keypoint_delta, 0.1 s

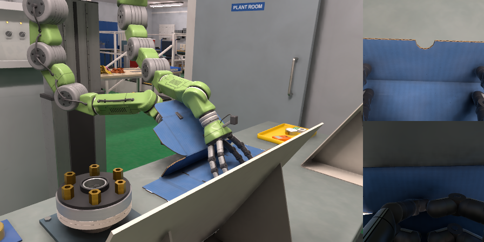R 65 339 861, 67 47 -57, 65 1 76, 0, tips 1 3 145, 18 11 108, -18 12 109, -18 -12 109. L 179 363 803, 49 77 -41, -65 0 -76, 126, tips 18 74 147, 18 -74 147, -18 -75 146, -18 76 146. Base. Camera 1269, 1 27 96, 100 -5 0

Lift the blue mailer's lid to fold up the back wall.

R515506489499501501499501501t499497501i500500500m500499500r500500500 L498525505494503502496504501t500500500i500500500m500530507r500484505 B500500500
